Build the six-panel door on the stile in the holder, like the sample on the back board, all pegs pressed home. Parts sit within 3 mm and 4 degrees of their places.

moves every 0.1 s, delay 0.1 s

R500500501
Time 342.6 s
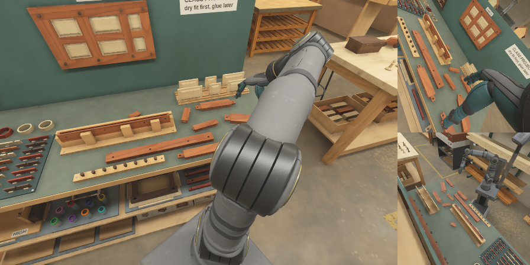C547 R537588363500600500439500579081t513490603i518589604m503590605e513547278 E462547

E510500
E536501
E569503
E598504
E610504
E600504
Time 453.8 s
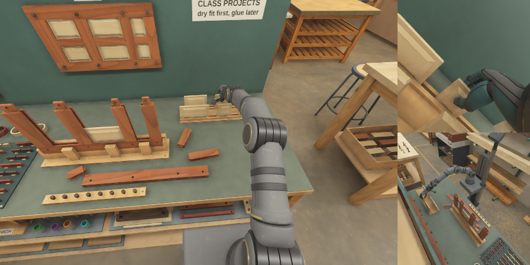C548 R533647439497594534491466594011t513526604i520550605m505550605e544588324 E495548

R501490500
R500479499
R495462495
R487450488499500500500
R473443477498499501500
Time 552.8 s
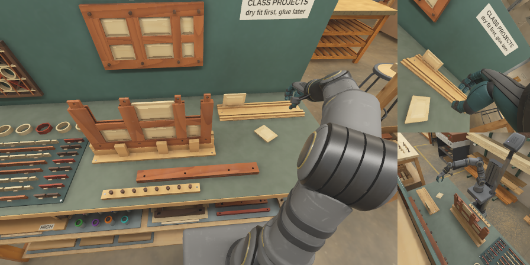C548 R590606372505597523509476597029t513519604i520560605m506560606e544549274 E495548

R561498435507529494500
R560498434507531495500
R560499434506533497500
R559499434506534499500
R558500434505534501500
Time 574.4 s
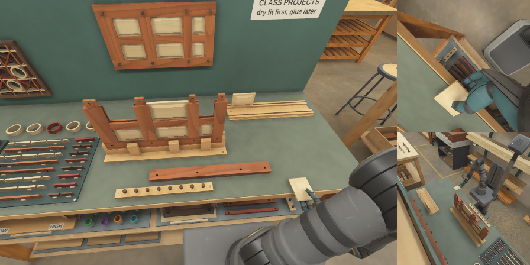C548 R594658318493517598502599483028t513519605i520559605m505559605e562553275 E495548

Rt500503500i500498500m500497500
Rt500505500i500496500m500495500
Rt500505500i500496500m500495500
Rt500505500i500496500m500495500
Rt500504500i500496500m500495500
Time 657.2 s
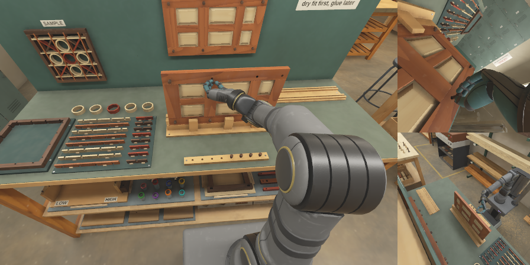C548 R513589389493503600400500493005t513530604i520547605m506548605e536547277 E495548

R499500502501502500500
R498501503502504500500
R498501503502504500500
R499501503
R500500504
R500500505
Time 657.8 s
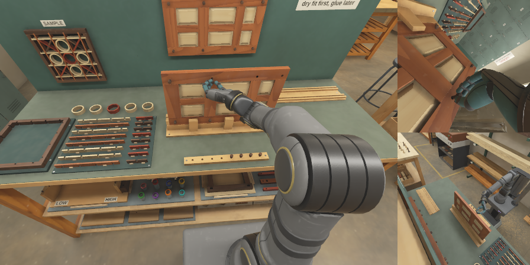C548 R513590390497501600400500497005t513530604i520547605m506548605e536547277 E495548

R500500507
R500500507
R500500508
R500500508
R500500508
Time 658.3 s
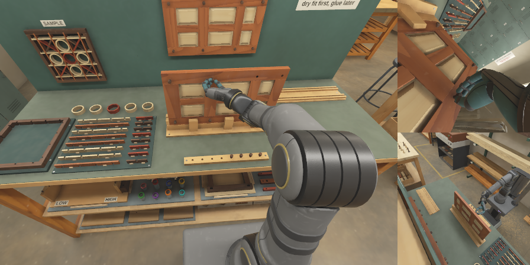C548 R513590393497501600400500497005t513530604i520547605m506548605e536547280 E495548

R500500507
R501500505
R501500504
hold
hold
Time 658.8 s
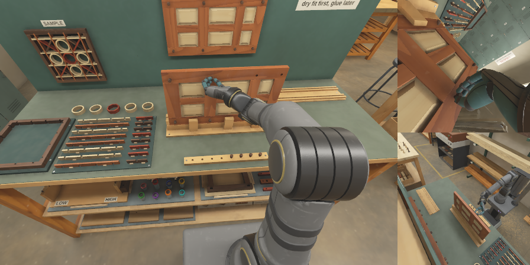C548 R513590395497501600400500497005t513530604i520547605m506548605e535548281 E495548

Rt501507498i499497499
Rt501505499m499496499
Ri500497499
hold
hold
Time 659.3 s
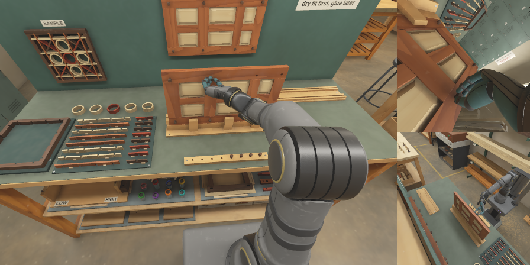C548 R513590395497501600400500497006t513529604i521547605m505548605e535548281 E495548

R501500503501500493500t502509497i499496499m500496498
R501500506501500487500t502510497m500495498
R500500508501500481500t502511497i498495499
R500500509501500480500t501510497i498494498
R501500507501500484500
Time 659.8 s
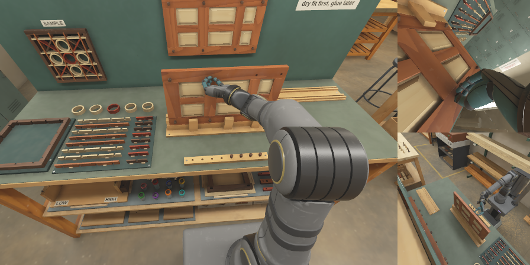C548 R513590396497500600401516497005t514530604i520547606m505548605e535547281 E495548

R501500505t500510496m500494497
Rt501512496i499493497m500493497
Rt501514495i498492497
Rt501515495m500492497
hold
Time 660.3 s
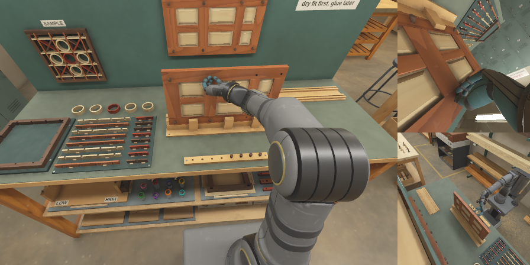C548 R513590397497500600403525497005t514530604i520547605m505548605e535547281 E495548

R501500502t500507497i499496498m500496498
R501500500t500499500i501500500m499500500
R501500499i500501500m500501500
Rt500499500i500501500m500502500
R501500494t500498500i500502500m500502500
R502500487t500497500i500503500m500503500
R503501478499502501500t500493500i500510499m500508499
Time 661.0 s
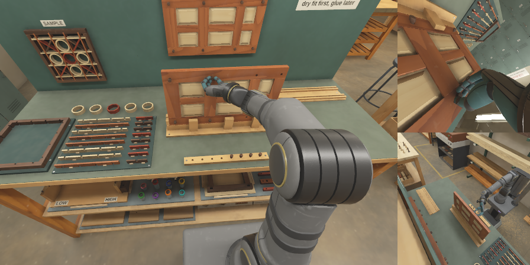C548 R513590395497500600403525497011t513527604i521549606m505551605e535547279 E495548

R506503472496504504500i500508500m500508500
R510505470490510509500m500505500
R516509472482518516500t499498500
R521512475476524522500
R524514477472528526500
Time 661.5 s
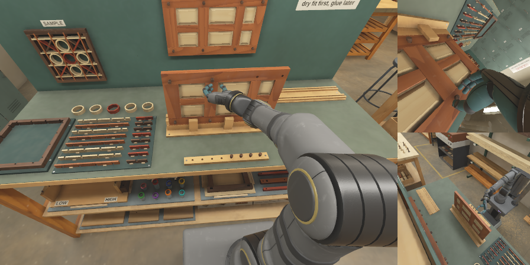C548 R517593384512515598401511510024t513521604i521557605m505558605e538545266 E495548

R524515478472530527500e503501469
R524515479472531527500
R523515480475531526500
R521515482477531526500
R519515484480532525500
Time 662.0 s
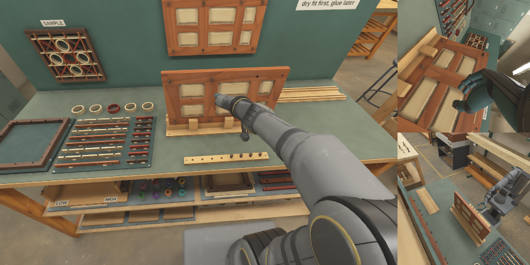C548 R527600375535556575414487549024t513521604i521557605m505558605e540546256 E495548

R518516485483533525500
R516517486485534526500e513501497
R515518486486536526500
R513519486488539526500
R513521486489541525500
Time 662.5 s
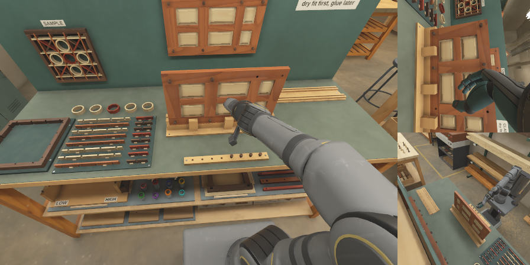C548 R534608368537583542453478585024t513521604i521557605m505558605e544546254 E495548

R513523487490542524500
R512525488492543524500
R512528488493544523500
R512530489495545521500
R513533489496545519500
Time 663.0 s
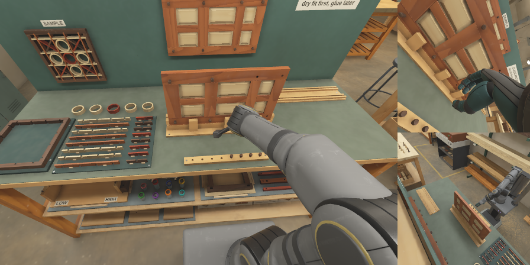C548 R538618362524596513516483597024t513521604i521557605m505558605e540545259 E495548

R513536490497546518500
R513539490498546517500
R513542491499546516500
R511545492499541513500
R508545494499531510500
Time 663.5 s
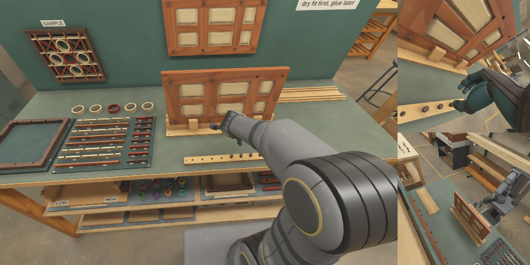C548 R542634357505600501572496570024t513521604i521557605m505558605e535546272 E495548

R505540496499519506500
R503530498
R502519499500504501500
R501510500
hold
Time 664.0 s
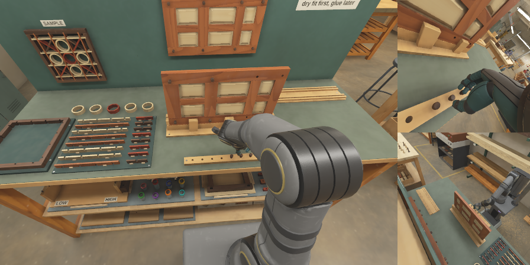C548 R543645356500600500583500556024t513521604i521557606m505558605e532547280 E495548

hold
hold
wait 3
R500506501
R501512500
R501516500
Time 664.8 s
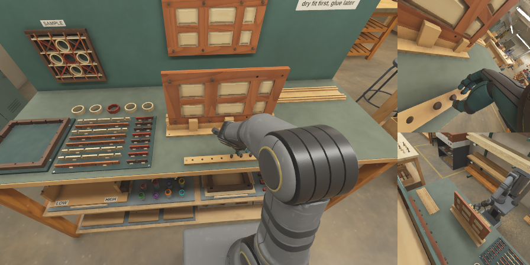C548 R543648356500600500583500556024t513521604i521557606m505558605e532548281 E495548

R501515500
R500510500
hold
hold
Rt500502500i499496500m500498500
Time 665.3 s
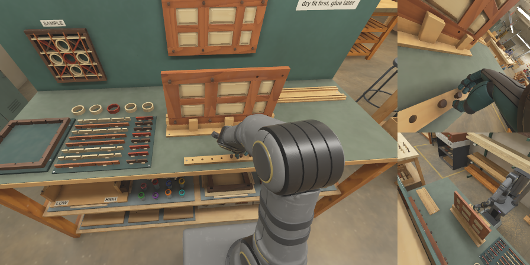C548 R543651356500600500583500556024t513521604i521557605m505558605e531549284 E495548

Rt500504500i499494500m500496500
Rt500504500m500496500
Rt500504500i500494499m500496500
Rt500503500i500494499m500496500
Rt500503500i500495500m500496500
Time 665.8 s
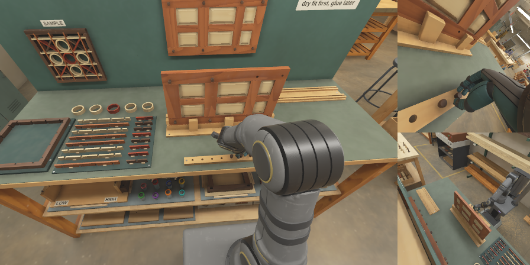C548 R543651356500600500583500556011t513526604i520548605m505552605e531549284 E495548

Rt500503500i500496500m500496500
Rt500499500i500501500m500496500
Rm500495500
Rm500495500
Rt500501500i500499500m501500500
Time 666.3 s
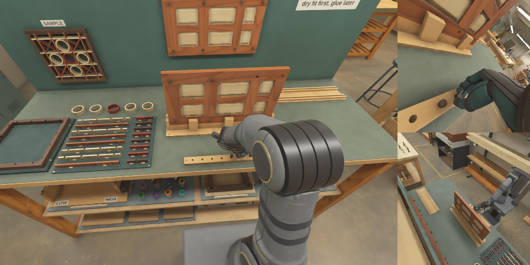C548 R543651356500600500583500556010t513525604i520549605m505546606e531549284 E495548

Rt500506499i500497500m500500499
hold
Ri499497499m500498499
Rt501505499m500496499
Rt501506498i499496498m500496498
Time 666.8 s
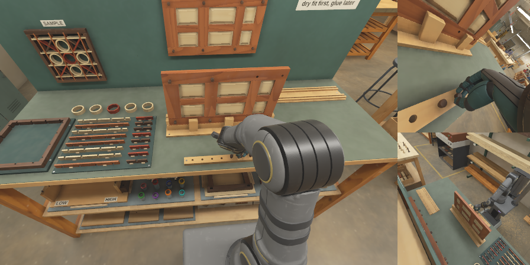C548 R543651356500600500583500556007t513527604i520547605m506547605e531549284 E495548

Rt501507498
hold
Rm499496498
R501495501
R501487501
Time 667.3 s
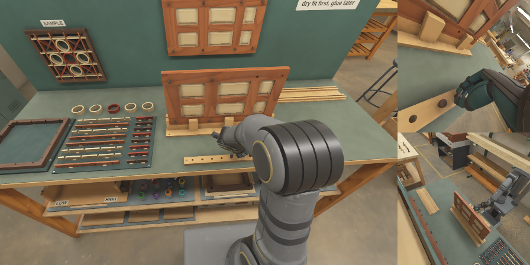C548 R543651356500600500583500556006t513528604i520547605m505547605e531549284 E495548

R503477504502504504500
R506469510505512512500
R510467516509521521500
R513468521511527527500
R515470524513530530500
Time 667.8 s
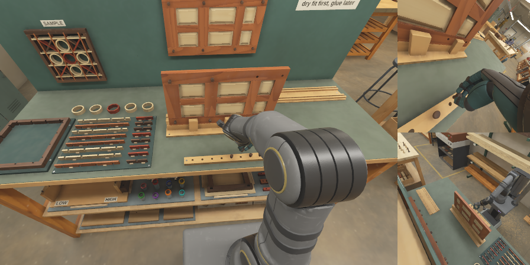C548 R545640360484598509590511541006t513528604i520547605m505546605e534547278 E495548

R515470526514531532500
R515467526515532532500
R514464527515532533500t500508498i499496499
R513460528515531533500t500510497m500496498
R512456529515531534500m500495498
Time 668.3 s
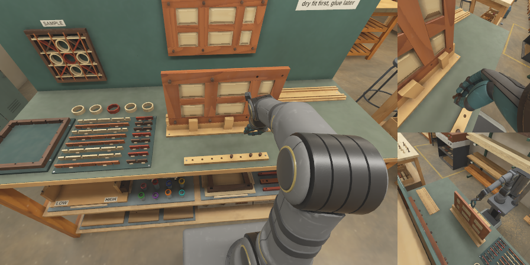C548 R550627371454579541588547507006t513528604i520547605m505547605e537547277 E495548

R511453527515531533500i499495498
R510452525516531533500
R508454521516531533500
R506458517516531532500
R505461512516532532500
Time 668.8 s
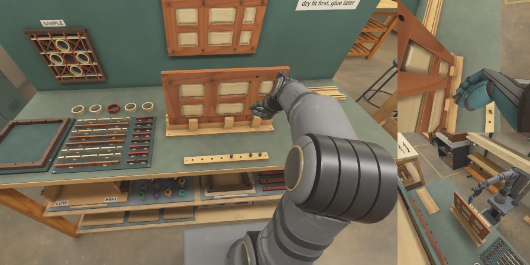C548 R553606382453541578553584489005t512528604i520546605m505547605e539546275 E495548

R504465508515533531500
R503468506515533531500
R502469506515533531500
R500473510513530527500
R499478518510524521500
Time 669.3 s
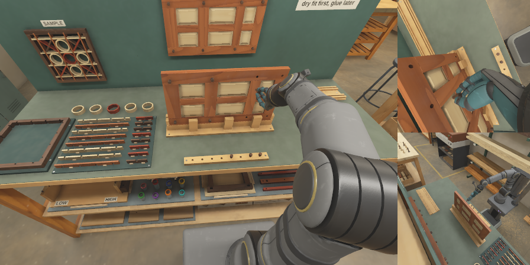C548 R555593386479511597514599492005t512528604i520546605m505547605e539545268 E495548

R498486522507516514500
R498493522
R499497516
hold
hold
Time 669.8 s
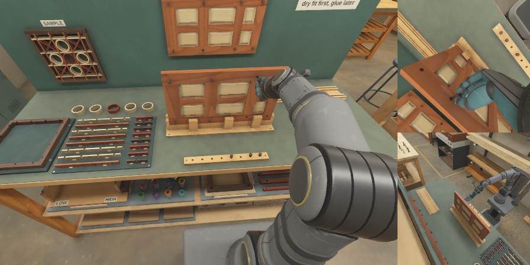C548 R555590393493503600501600497005t512528604i520546605m505547605e538546272 E495548

hold
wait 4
R501501501504498501500
R502502501508495501500
R503502502
R503501502505497500500
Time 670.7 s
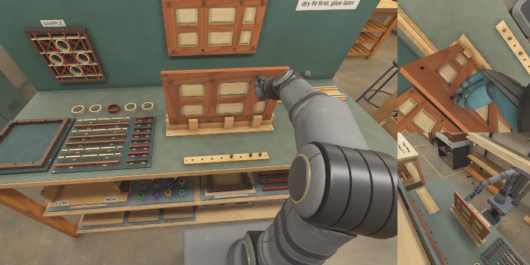C548 R555590393489497599500600503005t512528604i520546605m505547605e539546272 E495548

R501501504
R500501505
R500500507
R500500508
R500500508
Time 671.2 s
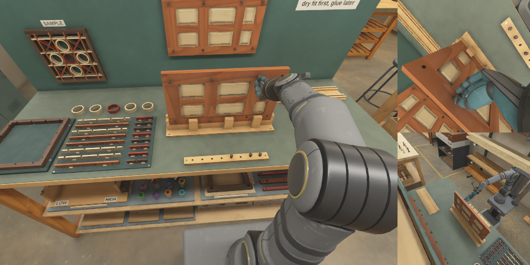C548 R555590395488495599500600505005t512528604i520546605m505547605e539546274 E495548

R500500508
R499500507
R499500507
hold
R500500504
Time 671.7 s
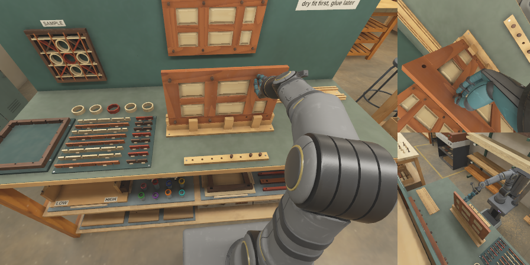C548 R555590398488495599500600505005t512528604i520546605m505547605e539546276 E495548

hold
hold
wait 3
R500500503500500507500t502514495i499493497m500492496
R500500506499501514500t502515495
R500500508499501519500t502516495
